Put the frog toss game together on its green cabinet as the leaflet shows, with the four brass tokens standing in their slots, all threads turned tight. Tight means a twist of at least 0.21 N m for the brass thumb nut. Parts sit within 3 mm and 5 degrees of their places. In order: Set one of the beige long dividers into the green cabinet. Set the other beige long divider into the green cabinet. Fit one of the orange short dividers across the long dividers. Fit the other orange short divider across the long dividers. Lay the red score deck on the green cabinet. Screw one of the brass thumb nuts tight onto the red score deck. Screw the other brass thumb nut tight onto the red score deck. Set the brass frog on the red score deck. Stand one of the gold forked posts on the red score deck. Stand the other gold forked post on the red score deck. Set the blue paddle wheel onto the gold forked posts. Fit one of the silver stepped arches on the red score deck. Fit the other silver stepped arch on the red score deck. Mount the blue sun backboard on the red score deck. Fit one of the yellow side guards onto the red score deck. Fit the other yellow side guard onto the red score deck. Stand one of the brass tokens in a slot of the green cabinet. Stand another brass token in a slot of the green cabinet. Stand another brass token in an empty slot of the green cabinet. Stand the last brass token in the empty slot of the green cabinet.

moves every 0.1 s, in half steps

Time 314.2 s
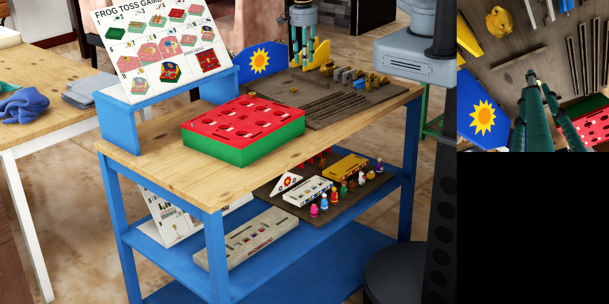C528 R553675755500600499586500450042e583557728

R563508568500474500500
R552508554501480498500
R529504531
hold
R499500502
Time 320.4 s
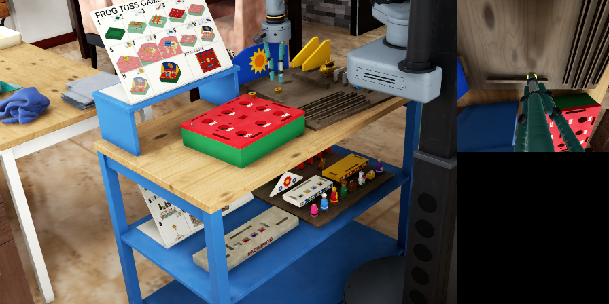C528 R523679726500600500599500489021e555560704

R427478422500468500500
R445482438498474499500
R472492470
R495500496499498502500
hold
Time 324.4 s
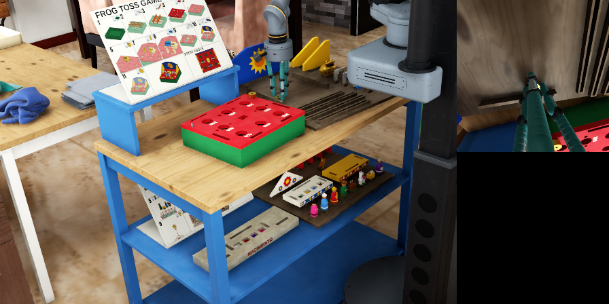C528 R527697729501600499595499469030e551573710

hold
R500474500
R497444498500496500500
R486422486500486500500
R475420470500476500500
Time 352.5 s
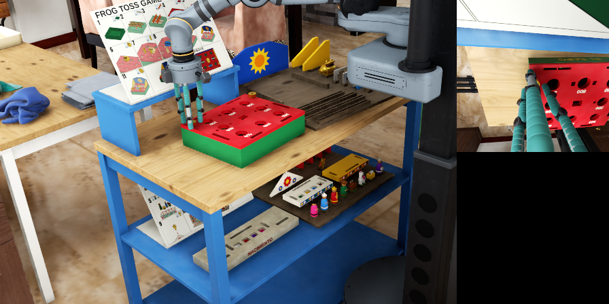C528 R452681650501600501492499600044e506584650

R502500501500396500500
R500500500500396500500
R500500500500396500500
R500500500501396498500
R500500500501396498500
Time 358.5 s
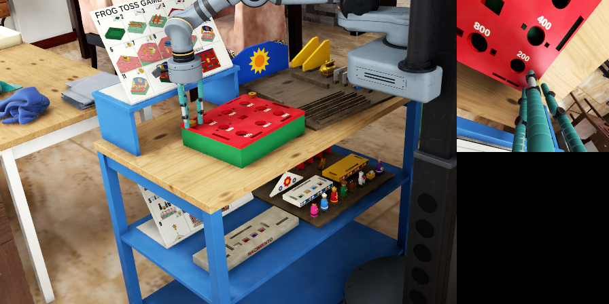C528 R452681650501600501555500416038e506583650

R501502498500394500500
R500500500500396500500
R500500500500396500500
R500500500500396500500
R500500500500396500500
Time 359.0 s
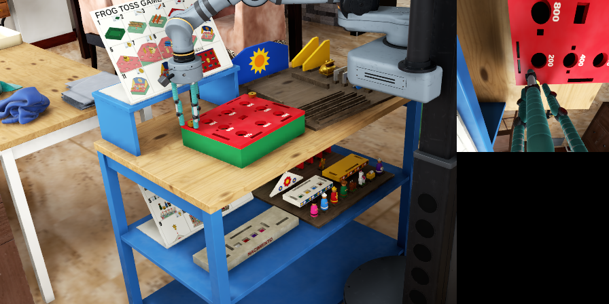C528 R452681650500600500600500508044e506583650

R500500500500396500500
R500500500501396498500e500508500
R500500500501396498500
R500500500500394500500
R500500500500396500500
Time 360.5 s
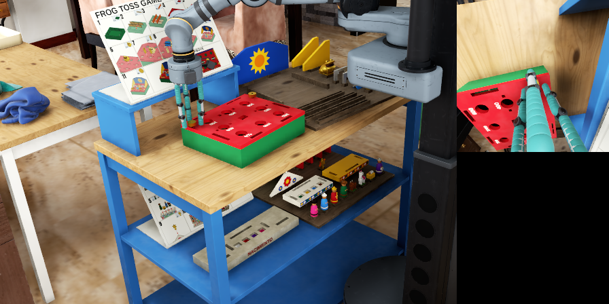C528 R452681650500600500401500513044e506583650

R500500500500396500500
R502500501500396500500
R500500500500396500500
R500500500501402498500
R500500500501438498500
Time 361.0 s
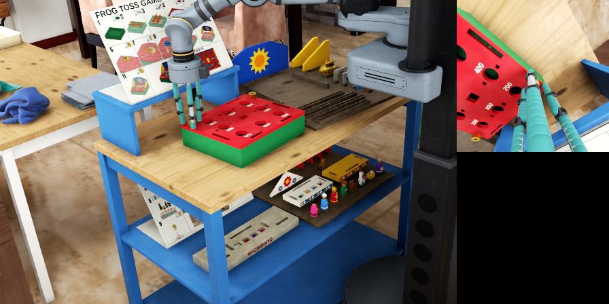C528 R452681650501600500430501429044e506583650

hold
hold
R500500500500500500460
R500500500500500500460
R500500500500500500460
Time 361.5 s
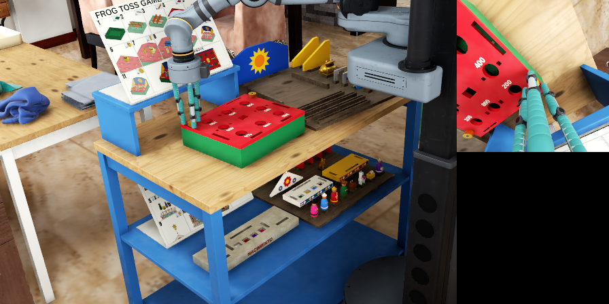C528 R452681650501600501432501426034e506583650

R500500500500502500462
Re503506502
hold
hold
hold
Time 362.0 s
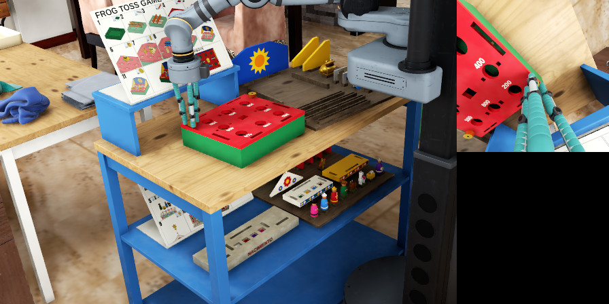C528 R452681650501600501432501427025e506584650

hold
hold
hold
R500500500500542500500
R500500500499586502500
R500500500499602502500
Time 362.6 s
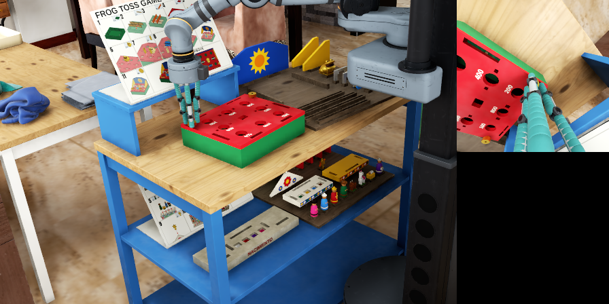C528 R452681650501600500413501451025e506584650

R500500500500602500500
R500500500500604500500
R500500500500604500500
R500500500500604500500
R500500500500604500500e503506502
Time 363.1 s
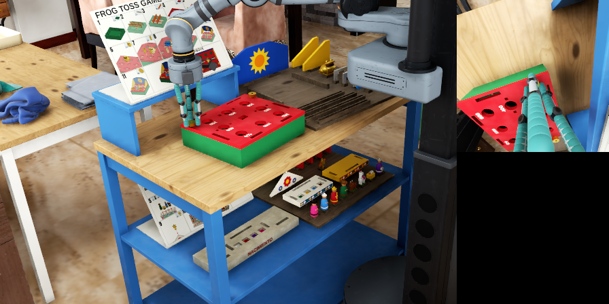C528 R453681650501600500410500544025e506583650

R500500500500604500500
R500500500500604500500
R498500499500604500500
R498500499500604500500
R498500499500604500500
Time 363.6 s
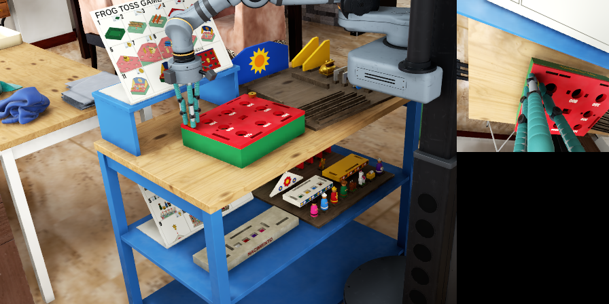C528 R453681650501600500485500599025e506584650

R497500500500604500500
R499500502500604500500
R499500502502604501500
R499500502502604501500
R499498502500604500500e505504504
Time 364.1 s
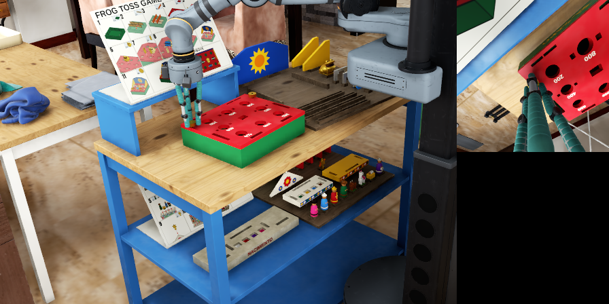C528 R453681650501600500573499568025e506583650

R499498502500604500500
R499498502502604501500
R499498502502604501500
R499498502502604501500
R499498502502604501500
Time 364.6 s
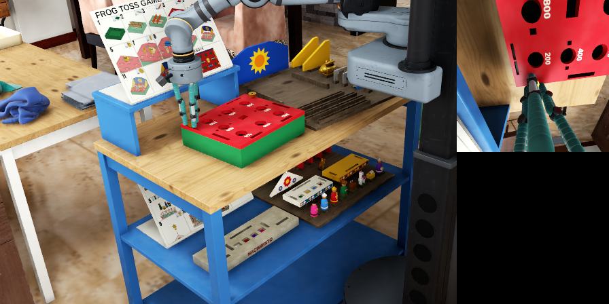C528 R453681650501600500597499478025e506584650

R499498502502596501500
R500498503502560501500
R500498503502522501500
hold
hold
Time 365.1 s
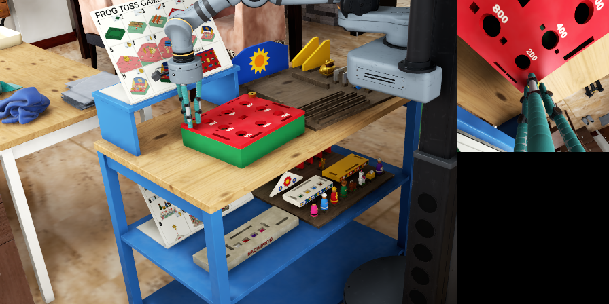C528 R453681650501600500577500437025e506584650

R500498503502528501500
R500498503500558500500
R500498503500570500500
R500498503500566500500
R500498503500542500500
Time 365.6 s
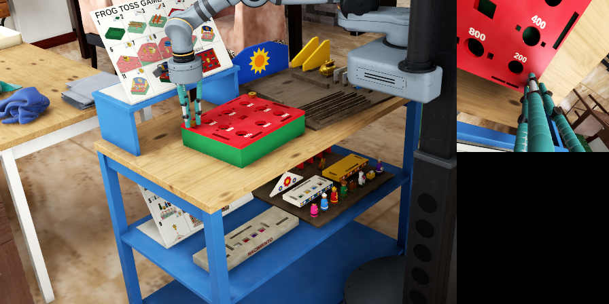C528 R452681650501600500543500410025e506583650

R500498503500518500500
hold
hold
R502498501502504501512
hold
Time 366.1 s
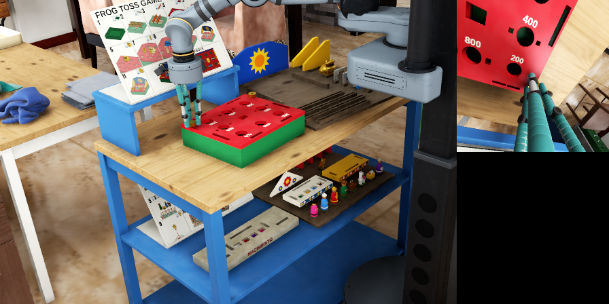C528 R452681650500600500537500407027e507583650

hold
hold
R501486498
R504458501498498499500
R519438518
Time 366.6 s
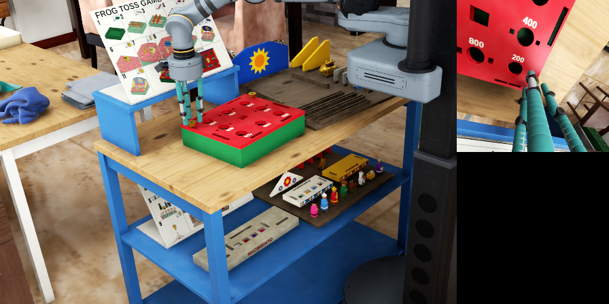C528 R453677650500600500536500407037e507580650

R543438539500496500500e538440535
R565456559
R578476569498496499500
R581492572500496497537
R580498569500496497500
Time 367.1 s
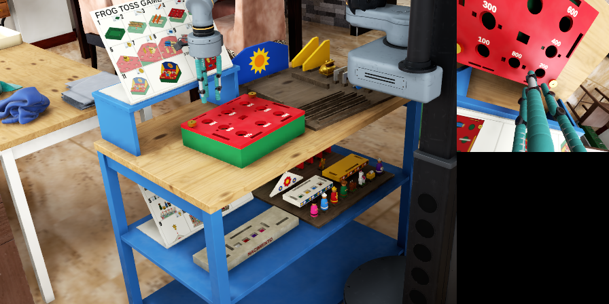C528 R469667666500600501539501408037e521564663

R581498572500496497500
R582498573498496499500
R582498573500496500500
R581498572501496498500
R578498572500494497500
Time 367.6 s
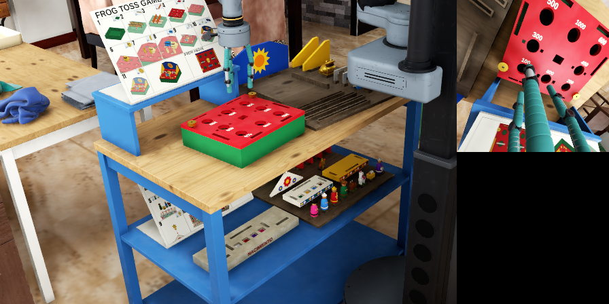C528 R491666685499600501543501410074e537555676

R578500572
R578500575498496499500
R578498575501496498500
R577496577501496498500
R574498577501496498500e558498546
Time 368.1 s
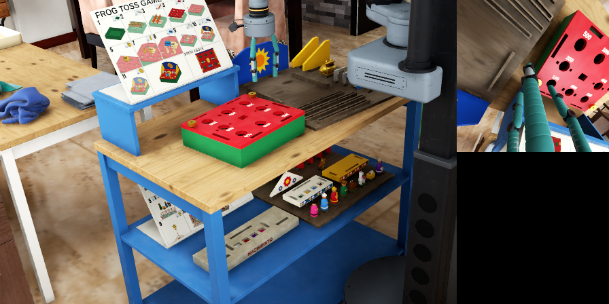C528 R512666705500600500547500412074e551550689

R575498580500494500500e558500549
R575498580
R573498581500496500500
R571500582500496497500
R571500582500496497500
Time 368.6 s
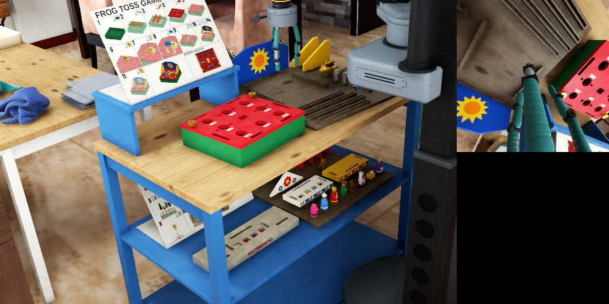C528 R532665726500600500551500414074e566550701

R569498583501496498500
R568498585502496501500
R568498585500496500500
R568498585501496498500
R568498585501496498500
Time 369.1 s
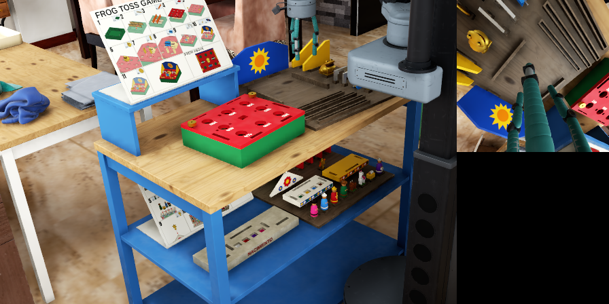C528 R551665749500600499555499416074e578553714

R566498583501496498500
R568498585502496501500
R568502585502496501500
R568506585501496498500
R559520577501496498500
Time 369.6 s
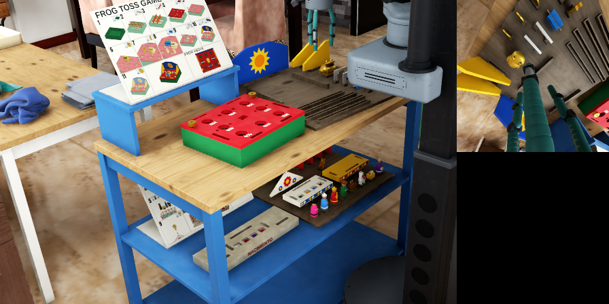C528 R569665771500600499558499419074e589560726

R547538563503496500500
R532550543
R517550521
R502538507
hold
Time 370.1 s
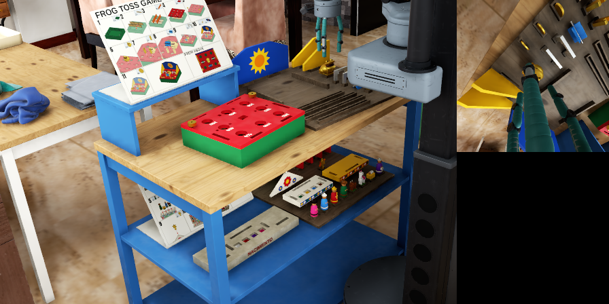C528 R577676781500600499559499420074e593572733

R497502500
hold
hold
R500500500
hold
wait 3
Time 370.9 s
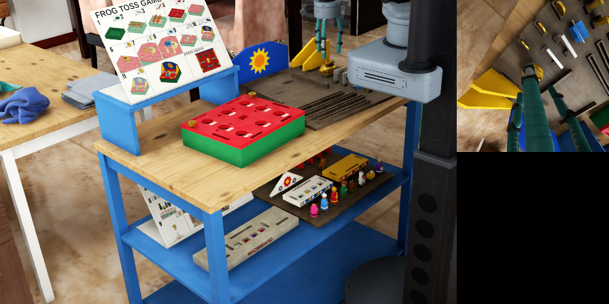C528 R576677781500600500559500420074e593572733

R500502500
hold
hold
hold
R497512500498498499500
R497526500497498500500
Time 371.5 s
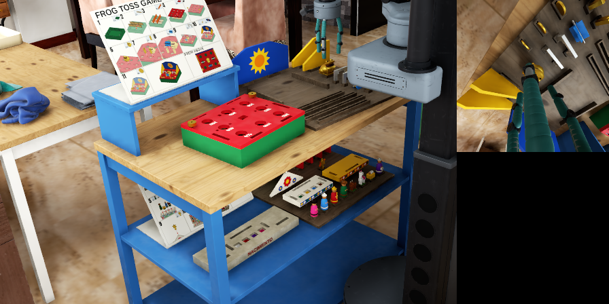C528 R576678781500600500560500420074e592573733

R497540500
R499546502
R500550500
R500548500
R500534500
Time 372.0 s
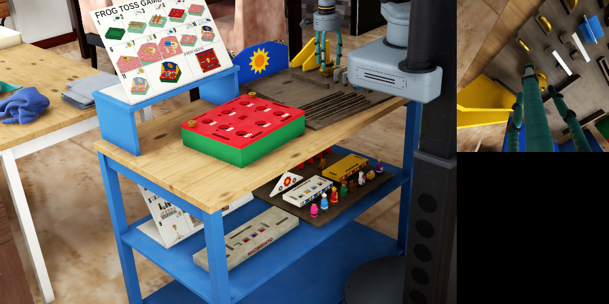C528 R576690781500600499560499420074e591582736

R500516500
R500504500
hold
hold
R500500500500500500460
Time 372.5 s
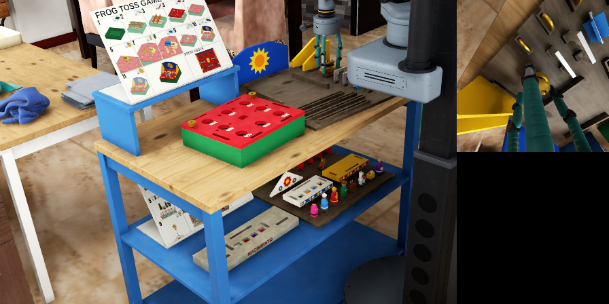C528 R576692781500600499560499420074e591583736

R500500500500500500460
R500500500500500500460
R500500500500500500460
R500500500500500500460
R500500500500500500490
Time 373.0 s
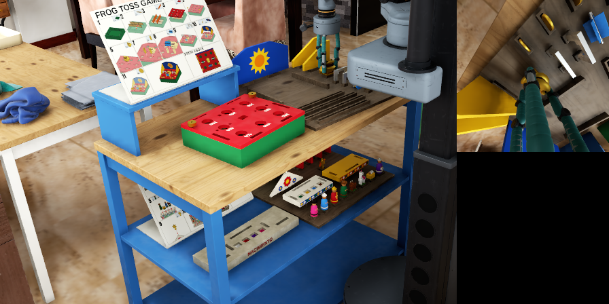C528 R576692781500600499560499420055e591583736

R500500500500500500490
R500500500500500500490
hold
hold
R498472499500492500500e505482494
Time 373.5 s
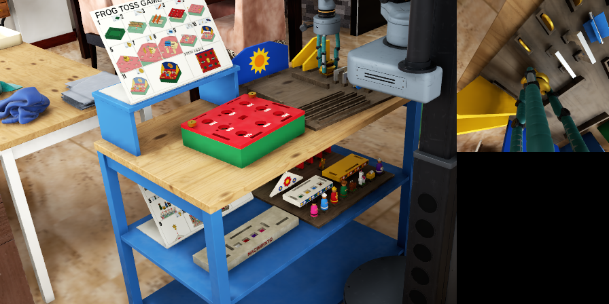C528 R576692781500600499561499420054e591583736

R495446491500482500500e504460488
R483436476500474500500e497444478
R474444459500466500500e491442473
R466458450498462499500
R466472450498464499500
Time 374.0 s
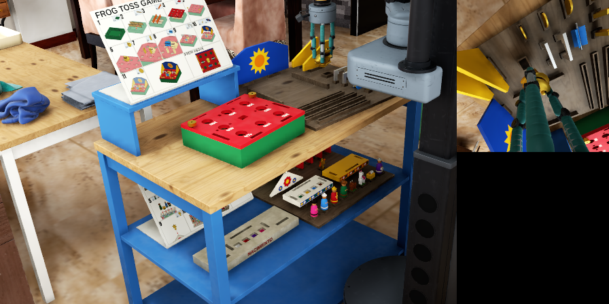C528 R570678772500600500581499441054e590570730

R478488467498478499500
R493496487
R501498498
R502498501499500502500
hold
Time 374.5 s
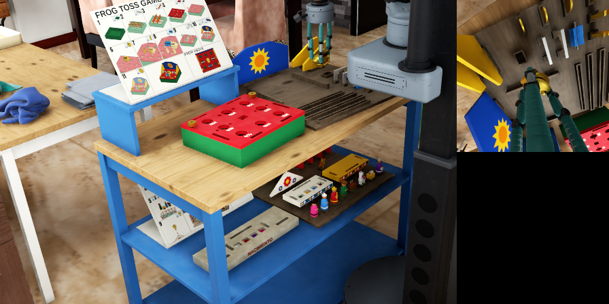C528 R568677769500600499584499446054e588567728

hold
R485494478500484500500
R468490454500468500500
R461490443501462498500
R464490443498462499500
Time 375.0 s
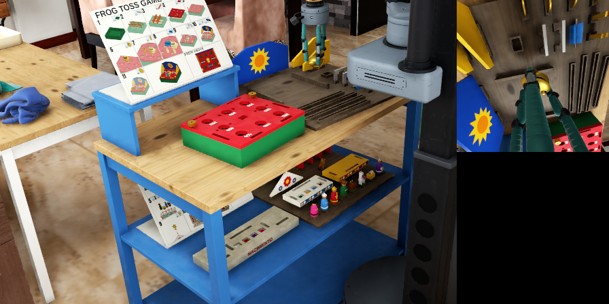C528 R563676762500600500593499463054e585563724

R464490446497462500500
R464490449497462500500
R464490449500462500500
R465490447500462500500
R467492448499462502500
